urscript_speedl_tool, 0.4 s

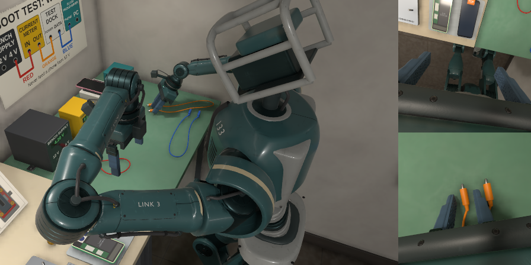R -112 950 1236, -51 85 -13, -24 0 97, 30. L -125 648 647, 0 100 0, 33 0 94, 110. Base. Camera 970, 5 65 75, 100 -8 0

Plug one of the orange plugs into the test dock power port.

speedl(in_tool([-0.002, 0.000, 0.003, 0.00, 0.00, 0.00]), a=5) # right
rq_move(255) # right
speedl(in_tool([0.000, 0.000, 0.000, 0.00, 0.00, 0.00]), a=5) # left
rq_move(0) # left
set_base([0.000, 0.000, 0.000])
